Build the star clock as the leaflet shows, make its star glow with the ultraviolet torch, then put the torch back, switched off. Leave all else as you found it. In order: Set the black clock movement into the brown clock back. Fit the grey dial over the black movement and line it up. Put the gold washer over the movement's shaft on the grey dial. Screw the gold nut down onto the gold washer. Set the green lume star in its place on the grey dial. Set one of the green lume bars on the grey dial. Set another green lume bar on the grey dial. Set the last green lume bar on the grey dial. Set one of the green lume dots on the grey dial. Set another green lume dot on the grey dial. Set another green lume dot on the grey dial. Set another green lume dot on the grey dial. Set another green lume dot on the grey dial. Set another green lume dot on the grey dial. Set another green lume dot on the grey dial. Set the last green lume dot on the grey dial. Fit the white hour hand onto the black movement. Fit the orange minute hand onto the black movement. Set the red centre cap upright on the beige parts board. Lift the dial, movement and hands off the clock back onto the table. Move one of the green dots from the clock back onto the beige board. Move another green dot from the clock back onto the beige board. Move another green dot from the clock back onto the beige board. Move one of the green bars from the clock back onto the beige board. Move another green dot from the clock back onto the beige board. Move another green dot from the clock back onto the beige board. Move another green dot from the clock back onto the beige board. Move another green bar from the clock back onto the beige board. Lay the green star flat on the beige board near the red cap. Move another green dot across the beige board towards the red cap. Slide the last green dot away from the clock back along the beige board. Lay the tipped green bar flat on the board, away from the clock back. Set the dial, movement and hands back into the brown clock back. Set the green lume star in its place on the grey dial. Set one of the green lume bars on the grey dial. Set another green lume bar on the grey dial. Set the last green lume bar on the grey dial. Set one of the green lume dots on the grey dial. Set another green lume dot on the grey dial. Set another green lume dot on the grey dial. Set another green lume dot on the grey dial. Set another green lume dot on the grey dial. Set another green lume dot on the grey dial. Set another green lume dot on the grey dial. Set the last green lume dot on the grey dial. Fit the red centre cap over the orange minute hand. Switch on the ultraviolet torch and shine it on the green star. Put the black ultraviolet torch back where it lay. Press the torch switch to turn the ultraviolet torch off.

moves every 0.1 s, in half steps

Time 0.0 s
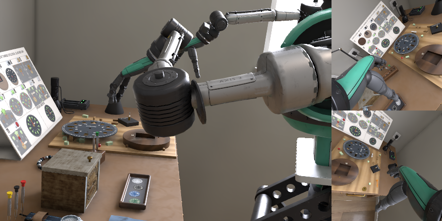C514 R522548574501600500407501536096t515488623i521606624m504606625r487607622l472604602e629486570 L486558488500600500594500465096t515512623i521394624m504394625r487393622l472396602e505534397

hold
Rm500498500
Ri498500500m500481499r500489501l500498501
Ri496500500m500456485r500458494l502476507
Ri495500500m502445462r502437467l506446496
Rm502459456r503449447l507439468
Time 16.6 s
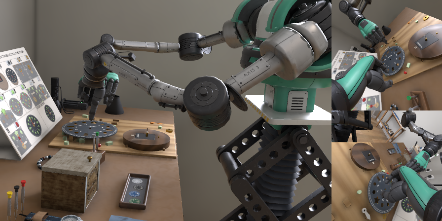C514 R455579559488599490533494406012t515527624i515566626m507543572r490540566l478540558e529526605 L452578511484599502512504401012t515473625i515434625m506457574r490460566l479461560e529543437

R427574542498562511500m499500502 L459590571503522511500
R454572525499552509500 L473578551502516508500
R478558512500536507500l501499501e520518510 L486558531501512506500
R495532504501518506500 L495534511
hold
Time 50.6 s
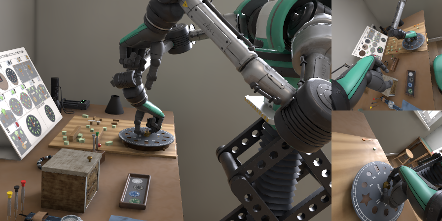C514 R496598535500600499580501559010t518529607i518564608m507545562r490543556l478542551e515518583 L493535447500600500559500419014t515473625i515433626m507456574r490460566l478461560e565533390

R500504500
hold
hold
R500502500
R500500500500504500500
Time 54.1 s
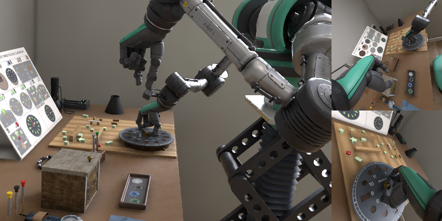C514 R496598535499600500434500575010t518529607i518564608m507545562r490543556l478542551e550556593 L493535447500600500559500419014t515473625i515433626m507456574r490460566l478461560e565533390

Rt502507497i501492497
R498498499501496498500t500503499i500497499
R498498499500476500500t500499500i500501500
R497498498500450500500
R498498499500420500500t500498500i500502500
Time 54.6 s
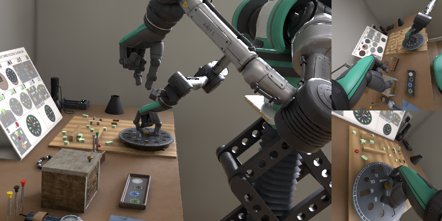C514 R495598535500600500418500557012t518528607i518565608m507545562r490543556l478542551e550554597 L493536447500600500559500419014t515473625i515433626m507456574r490460566l478461560e565533390

R498498499502398501500t500497500i500502499e513434593
R500498500502386501500t500496500i500504500
R499498502500384500500t499496500
R502500501498384499500t499499500m500499503r500498502l500499502
R502500501498386499500i499501500m500498507r500499504
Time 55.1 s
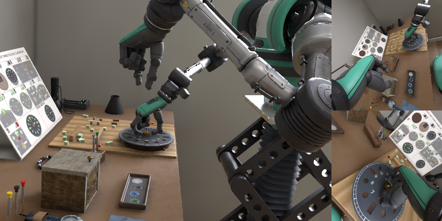C514 R495599535501600501408501461018t517524607i518569608m507544564r490542557l478541552e554536618 L493535447500600500559500419014t515473625i515433626m507456574r490460566l478461560e565533390

R500498500497394501500m500498508r500498507l501498505e486428534
R498496499497404501500m500499507l501499503e467428519
R496496500497412501500m500500505r500500504l501498504e454430507
R496498502497420501500r500500502l501499503e454444495
R496498502498424499500r500500502
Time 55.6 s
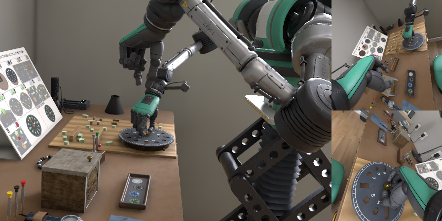C514 R495598535500600501464500407017t517524607i517569608m507543573r490541564l479539558e546519623 L492535447500600500559500419014t515473625i515433626m507456574r490460566l478461560e565533390

R498498499500422500500l500500502
R499498497500410500500r500499501
R500498496498402499500r500499501
R500498496498394499500e439516443
R502500497501388498500
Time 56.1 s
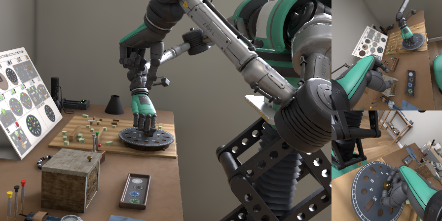C514 R495598535499600499547500412017t517524607i517569608m507543574r490540566l479539559e535521614 L493536447500600500559500419014t515473625i515433626m507456574r490460566l478461560e565533390

R501498498503384499500
R501498498503382499500e436504413
R503498499503382499500
R503500499503384499500e450492417
R503500499503384499500
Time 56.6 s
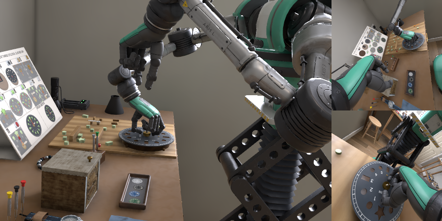C514 R495598534500600499600500495017t517524607i517569608m507543574r490540566l479539559e520522593 L493536447500600500559500419014t515473625i515433626m507456574r490460566l478461560e565533390

R500498500503388502500
R500498500503406502500e477486453
R502500501504432500500
R501500503503462499500
hold
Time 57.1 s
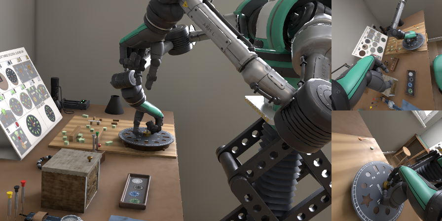C514 R496598535501600499584500555017t517524607i517569608m507543574r490540566l479539559e515519583 L493535447500600500559500419014t515473625i515433626m507456574r490460566l478461560e565533390

R500498500502498501500
R500498500
Rt500503500i500497500
R499502502t501505500i501495500
R500502504i501495500
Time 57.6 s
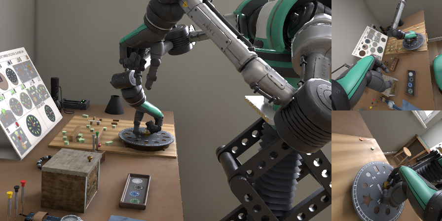C514 R495598535500600500584500555012t517527607i517566608m507543574r490540566l479539559e515519582 L493535447500600500559500419014t515473625i515433626m507456574r490460566l478461560e565533390

R501502503i500499500
R499500502500504500500t500499499i500499499
R500500500500524500500t500501498i501496498
R500500500500548500500t500504497i501492497m500500497r500500497l501501498
R498500499500578500500t500506498i501492497e515508533
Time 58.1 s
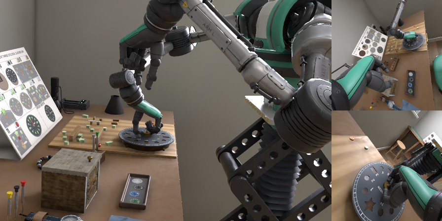C514 R496599535500600501594500534010t518529605i518564607m507543572r490540564l479539558e516520584 L493535447500600500559500419014t515473625i515433626m507456574r490460566l478461560e565533390

R498500499497602501500t500502499i500496498m500500497r500500497l501500497
R498500499497614501500i501497499m500500497r500500497l500500498
R497500501498618499500t500502499i501496498m500500497l500500498e543506576
R497500501498618499500t500503499i501494498m500500497r500500497l500500498
R497498501498616499500t500504498i501493497m500500497r500500497l500501498
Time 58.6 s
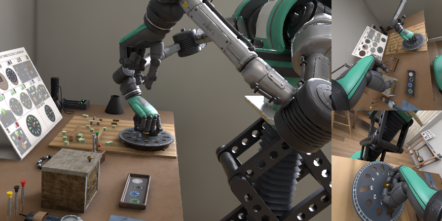C514 R495599535500600501577500437009t518529606i518564607m507543567r490540560l479540555e525522601 L493535447500600500559500419014t515473625i515433626m507456574r490460566l478461560e565533390

R499498502498616499500t500505498i501492497m500500497l500501498e566492580
R499500502497616501500t500506497i501491496m500500497r500501498l500501498
R499500502499606502500m500501498r500501498l500501498
R500500500499596502500t500508497i502489496m500501498l500501498
R500500500498588499500r500501499e538478538
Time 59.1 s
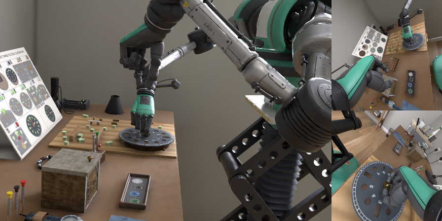C514 R495599535500600501493501400010t518529606i518564608m507544564r490541557l478541552e540519619 L493535447500600500559500419014t515473625i515433626m507456574r490460566l478461560e565533390

R500500500498582499500e536492529
R503500499498578499500e544520520
R503502499498580499500m500501499r499501499e552548511
R503502499498586499500e551560501
R502502501500590500500
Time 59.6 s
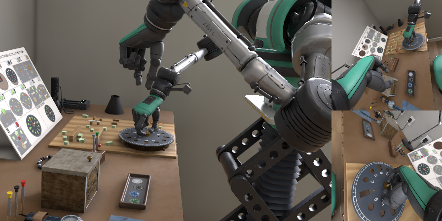C514 R495599535501600500428500431010t517529607i518564608m507545562r490542556l478542551e551525623 L493535447500600500559500419014t515473625i515433626m507456574r490460566l478461560e565533390

R500502500500600500500
R500502500500610500500
R501502498500618500500
R501502498503618499500
R501502498503618499500e476588403
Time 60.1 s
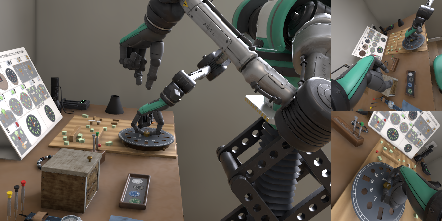C514 R495599535499600499402500522010t517529607i518563608m507545562r490542556l478542551e554544612 L493535447500600500559500419014t515473625i515433626m507456574r490460566l478461560e565533390

R501502498501618498500
R501502498502600497500
R501502498502576497500
R501502498502544497500
R503502499502518497500
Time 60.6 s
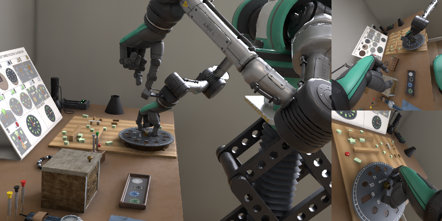C514 R495599535499600499438500578010t517529607i518563608m507545562r490542556l478542551e551558591 L493535447500600500559500419014t515473625i515433626m507456574r490460566l478461560e565533390

hold
R501502498t502508496i501491495r500501500
Rt502505498i501494497
R501500498t501502499i501497499e494494501
R501500498500498500500t500499500i501500500r500499500e492494505
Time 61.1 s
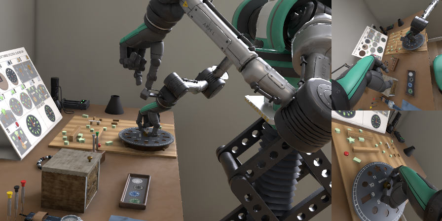C514 R496598535500600500438500578010t518529607i518564608m507545562r490543556l478542551e550558591 L493535447500600500559500419014t515473625i515433626m507456574r490460566l478461560e565533390

R500498500500482500500t499498500i500501500e497488520
R500498500500458500500t499497500i499502500
R497496501500426500500i499502500
R499498502500400500500t500496500i500504500
R501498503500386500500t500498500m500499502r500500502l500499501e517422602
